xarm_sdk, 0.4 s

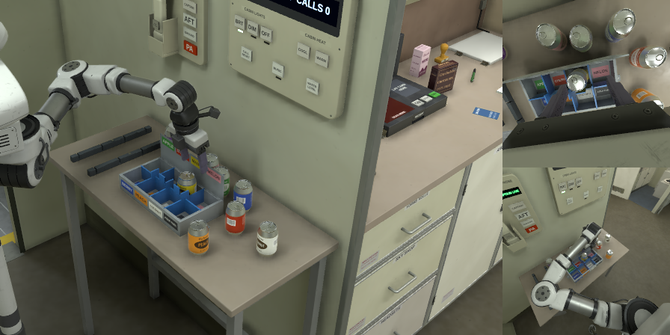R 689 -70 154, 19 3 -98, 14 -99 0, 72. Base. Camera -72 -1359 1152, 49 67 -56, 82 -57 4
arm.set_servo_cartesian([689.1, -70.3, 154.0, -179.7, -11.3, 8.2])
arm.set_gripper_position(553)
base.move(0.0, 0.0, 0.0)

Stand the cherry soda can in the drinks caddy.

arm.set_servo_cartesian([713.6, -165.3, 152.6, -179.9, -4.8, 8.2])
